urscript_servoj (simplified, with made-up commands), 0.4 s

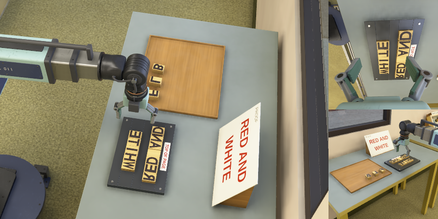R joints -1 93 48 46 0 -93 -90, 604 9 114, 0 0 -100, 100 1 0, 96. Torso joints 640. Camera 770 -988 1439, -5 62 -78, 99 15 6
servoj([-0.0145, 1.6276, 0.048, 0.046, 0.0024, -1.6230, -1.5661])
rq_move(0)
set_torso([0.640])

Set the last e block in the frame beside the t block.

servoj([-0.0144, 1.7348, 0.051, 0.050, 0.0027, -1.7321, -1.5660])
